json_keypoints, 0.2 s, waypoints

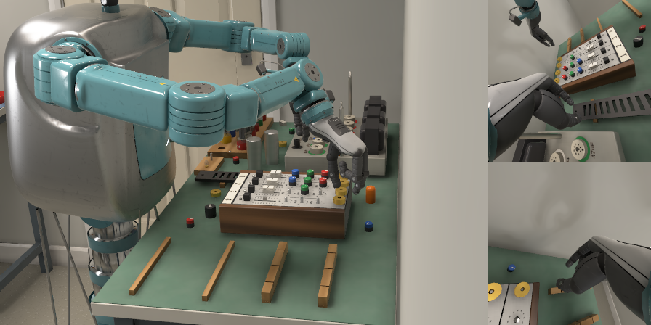R 578 -131 140, -1 0 -100, 83 -56 -1, 19, tips 15 22 124, 16 68 125, 6 44 74. L 441 205 130, -3 5 -100, -48 87 6, 12, tips 15 -28 124, 15 -66 125, 7 -44 74. Base. Camera 675 -1302 643, -23 90 -36, 97 23 -6
{"right": {"points": [579.1, -131.3, 260.4, 561.8, -120.1, 140.6, 593.8, -141.8, 140.2], "thumb": [15.5, 22.4, 124.5], "index": [15.7, 68.2, 125.1], "middle": [6.0, 43.8, 74.0]}, "left": {"points": [444.2, 198.1, 249.4, 433.0, 218.5, 130.6, 448.4, 190.7, 128.6], "thumb": [15.1, -28.1, 124.3], "index": [15.2, -66.3, 125.4], "middle": [6.6, -43.6, 73.8]}, "base": [0.0, 0.0, 0.000]}

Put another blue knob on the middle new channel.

{"right": {"points": [600.4, -82.8, 257.0, 587.9, -71.7, 137.1, 611.6, -93.0, 136.9], "thumb": [15.5, 29.6, 123.4], "index": [15.7, 64.0, 123.9], "middle": [6.0, 43.9, 73.1]}, "left": {"points": [457.5, 253.2, 250.2, 444.5, 269.0, 130.8, 464.8, 244.3, 129.7], "index": [15.4, -66.2, 125.3], "middle": [6.6, -43.7, 73.7]}, "base": [0.0, -0.1, 0.000]}
